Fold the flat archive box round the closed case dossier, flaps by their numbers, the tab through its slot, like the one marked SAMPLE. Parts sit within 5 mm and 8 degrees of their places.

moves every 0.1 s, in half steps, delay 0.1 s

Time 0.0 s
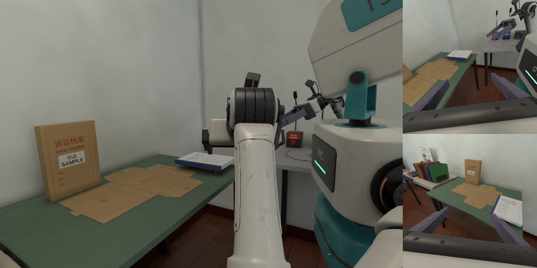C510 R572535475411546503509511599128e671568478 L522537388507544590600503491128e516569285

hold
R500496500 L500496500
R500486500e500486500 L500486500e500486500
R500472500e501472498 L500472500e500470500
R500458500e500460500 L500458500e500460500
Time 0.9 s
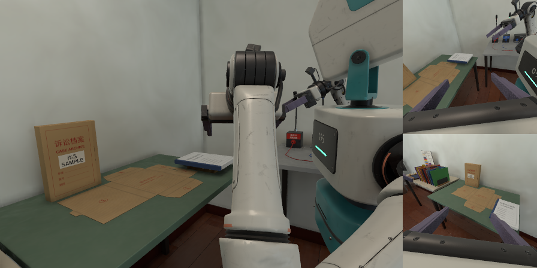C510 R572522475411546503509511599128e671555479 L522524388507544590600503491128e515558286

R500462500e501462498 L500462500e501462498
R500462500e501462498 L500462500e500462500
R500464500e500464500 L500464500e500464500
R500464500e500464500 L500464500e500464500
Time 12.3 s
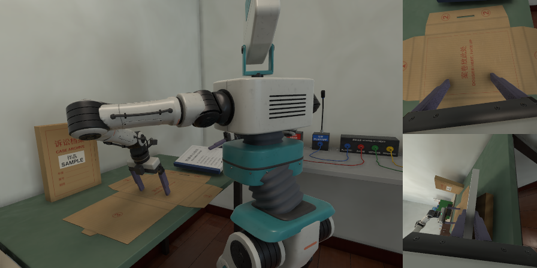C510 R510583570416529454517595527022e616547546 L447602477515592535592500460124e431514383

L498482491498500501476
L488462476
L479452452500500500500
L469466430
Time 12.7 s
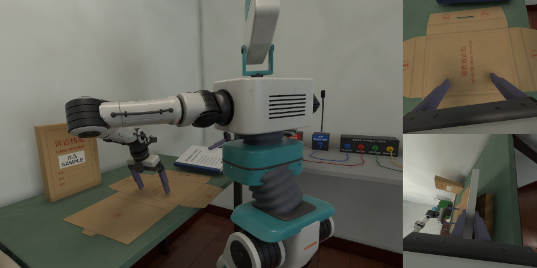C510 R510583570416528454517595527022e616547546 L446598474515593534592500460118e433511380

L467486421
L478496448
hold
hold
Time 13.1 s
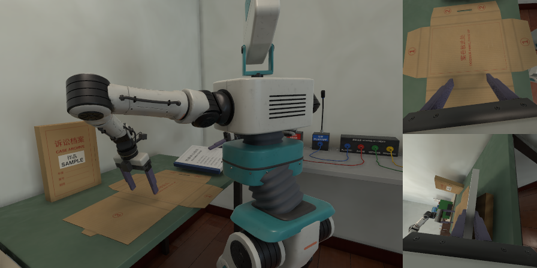C510 R510583570416529454517595527022e616547546 L440593460515593535592500460100e441500369

hold
hold
R495486496
R487470488
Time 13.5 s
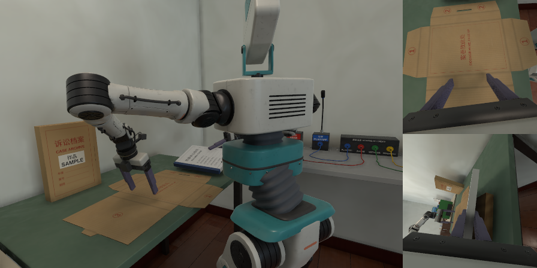C510 R510583570416528454517595527022e616547546 L440593460515593534592500460100e441500369

R470464468500498500500
R450466450
R441470439494494507500
R440478436494494505500
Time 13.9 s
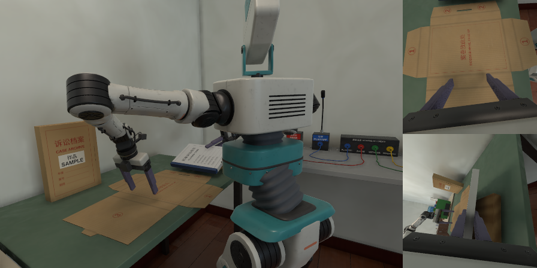C510 R504578564417533455520593531022e617545546 L440593460515593534592500460100e441500369

R438482435494494505500
R436484435
R438484435494496505500
R440484436494494505500
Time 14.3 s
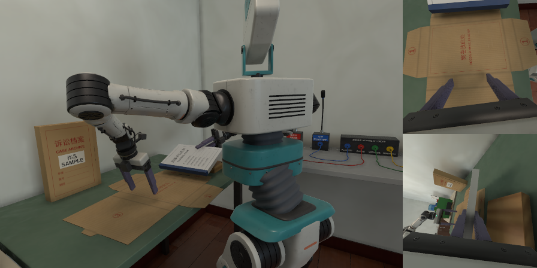C510 R490576550418533453520593531022e612546546 L440593460515593534592500460100e441500369

R440488434494494505500
R443492433494496505500
R450500429e467512492
R456506424e470514489
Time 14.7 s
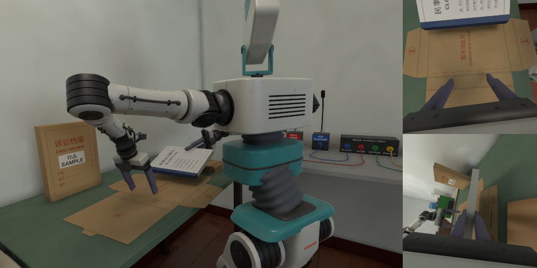C510 R477575535420533450518593532022e603547546 L440594460515593534592500460100e441500369

R460512423e471520485 Le501506496
R460514423e469522485
R461514421e467522484
R465510427e467520484
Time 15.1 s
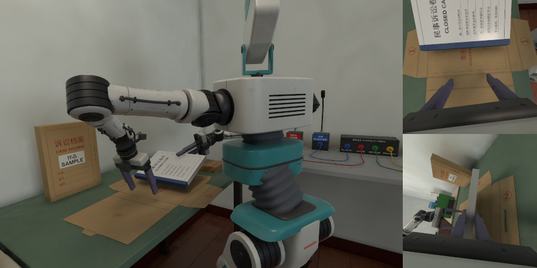C510 R467578519420533450518593532022e596549544 L440594460515593534592500460100e441501369

R480504454e479516485
Re492512491
hold
R502494501494500505500
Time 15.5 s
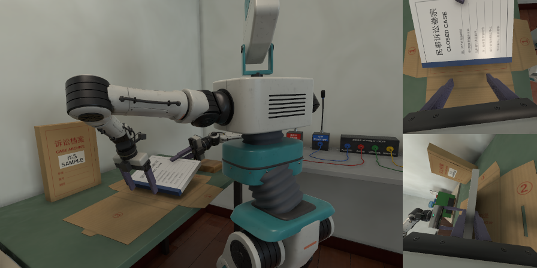C510 R462581509420533449518593532022e591550543 L440593460515593534592500460100e441501369

R501492498492500506500
hold
R501494498494500505500
hold
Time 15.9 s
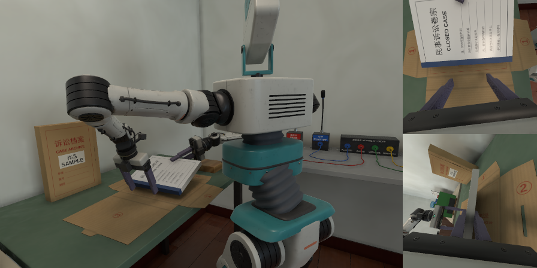C510 R462581509420531449517594530022e591552542 L440594460515593534592500460100e441501369

R501494498494500505500
hold
hold
hold
